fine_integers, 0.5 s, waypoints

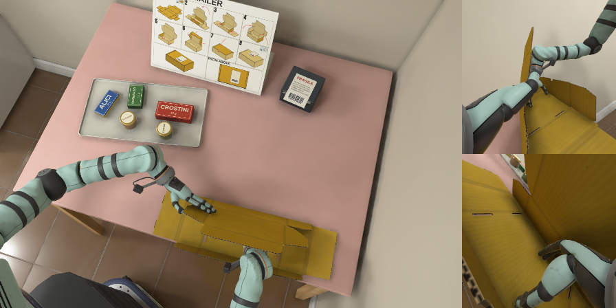R 588 -214 793, 2 0 -100, 78 63 2, 78, tips 12 -5 103, 18 85 105, 3 86 105. L 528 -20 853, -28 -44 -86, -34 88 -34, 36, tips 60 -79 48, 16 -124 77, 3 -131 83. Base. Camera 369 -327 2080, 29 24 -93, 64 -77 0
58806,-21413,79343,13476,28163,145,7848,1236,-521,10337,1778,8536,10512,332,8638,10480,52753,-1961,85296,4043,-26998,5730,3618,5953,-7855,4814,1606,-12385,7688,305,-13080,8311,0,0,0

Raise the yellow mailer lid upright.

58724,-21448,77790,13508,28413,-233,7510,1293,-212,10405,1765,8549,10570,432,8541,10780,52931,-2033,85113,4006,-26979,5659,1631,5608,-8106,4457,3392,-11092,8897,382,-12889,8525,3,-1,0
